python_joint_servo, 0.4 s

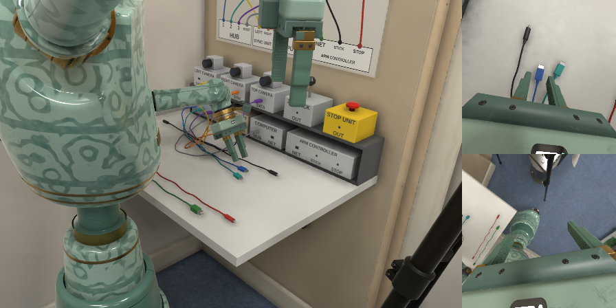R joints 141 64 -118 122 153 -115 92, 349 -298 451, 0 0 -100, 0 -100 0, 110. L joints -6 18 12 102 73 -94 -29, 375 315 45, 34 -38 -86, -74 -67 0, 32. Torso joints 439. Base. Camera 205 -860 611, 11 90 -43, 99 -10 4
right.servo_j([2.459, 1.122, -2.054, 2.127, 2.668, -2.008, 1.599])
right.gripper.move(0.110)
left.servo_j([-0.112, 0.317, 0.213, 1.774, 1.276, -1.634, -0.505])
left.gripper.move(0.032)
torso.move(0.439)
base.move(0.000, 0.000, 0.000)

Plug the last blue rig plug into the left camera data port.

left.servo_j([-0.097, 0.312, 0.192, 1.724, 1.259, -1.606, -0.566])
